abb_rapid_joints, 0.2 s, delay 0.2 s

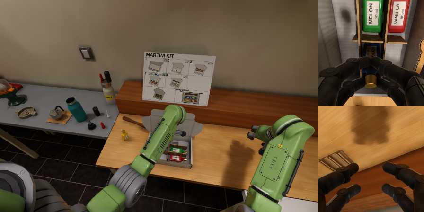R joints 25 -24 76 71 142 115 56, 522 -405 1060, 45 -22 -87, 48 87 3, 34, tips 18 -25 147, 18 25 146, -18 25 146, -18 -25 146. L joints -25 -1 53 56 111 147 142, 495 48 943, 0 17 -98, -100 0 0, 0, tips 18 6 146, 18 -7 146, -18 -15 146, -18 15 146. Torso joints 783. Base. Camera 112 12 1631, 69 11 -72, 15 -99 0
T_ROB_R: MoveAbsJ [25.1,-23.8,76.0,71.3,141.6,114.7,56.3], vmax, fine, tool0;
T_ROB_R: g_MoveTo 34.2;
T_ROB_R: Set_thumb [18.4,-25.2,146.6];
T_ROB_R: Set_index [18.4,25.0,146.4];
T_ROB_R: Set_middle [-18.4,24.6,146.4];
T_ROB_R: Set_ring [-18.4,-24.7,146.2];
T_ROB_L: MoveAbsJ [-25.1,-0.5,53.2,55.9,110.7,147.0,142.3], vmax, fine, tool0;
T_ROB_L: g_MoveTo 0.0;
T_ROB_L: Set_thumb [18.4,5.7,146.1];
T_ROB_L: Set_index [18.4,-7.2,145.9];
T_ROB_L: Set_middle [-18.4,-15.1,145.9];
T_ROB_L: Set_ring [-18.4,15.3,146.0];
Set_torso [783.4];
Set_base [0.0,0.0,0.0];

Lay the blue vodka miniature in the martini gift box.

T_ROB_R: MoveAbsJ [25.0,-24.2,77.5,70.2,141.6,114.7,56.4], vmax, fine, tool0;
T_ROB_R: g_MoveTo 34.3;
T_ROB_R: Set_thumb [18.4,-25.1,146.6];
T_ROB_R: Set_index [18.4,24.7,146.4];
T_ROB_R: Set_middle [-18.4,24.6,146.1];
T_ROB_R: Set_ring [-18.4,-24.6,145.9];
T_ROB_L: MoveAbsJ [-12.4,-6.6,52.0,66.6,131.9,142.3,139.8], vmax, fine, tool0;
T_ROB_L: Set_thumb [18.4,3.4,145.7];
T_ROB_L: Set_index [18.4,-3.3,143.9];
T_ROB_L: Set_middle [-18.4,-10.9,144.4];
T_ROB_L: Set_ring [-18.4,10.7,144.5];
Set_torso [779.7];
Set_base [0.0,-0.1,0.0];
